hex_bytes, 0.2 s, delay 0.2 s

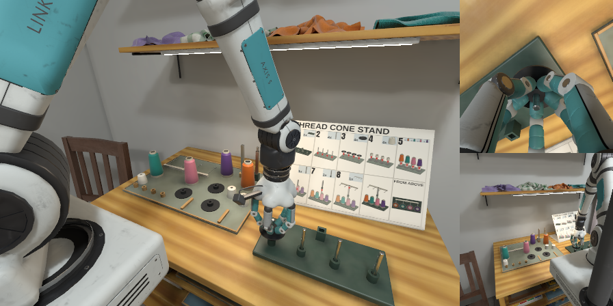R 97 405 419, -1 100 0, 46 1 89, 16, tips 0 -15 147, 14 -5 147, 9 14 147, -10 14 147, -16 -5 146. Base. Camera 490, -1 42 91, 100 3 0

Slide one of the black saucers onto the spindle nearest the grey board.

7FE800871800800800FD3800800800800800800800800800800800800800800800800800800
